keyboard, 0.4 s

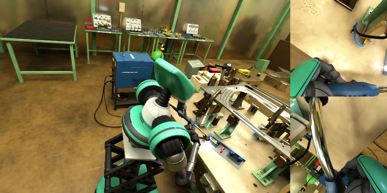R 513 822 942, -6 -42 91, 4 90 42, 24, tips 15 19 124, 15 71 125, 6 45 62, -10 43 56, -22 42 51. L 477 801 982, 25 61 -75, -23 -71 -66, 27, tips 15 -26 124, 20 -68 125, 4 -68 126, -13 -67 122, -28 -66 108. Base. Camera 1631, 9 55 83, 99 -15 0

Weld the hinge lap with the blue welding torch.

R> a2 f1 w2 x15 L> a3 w4 x15
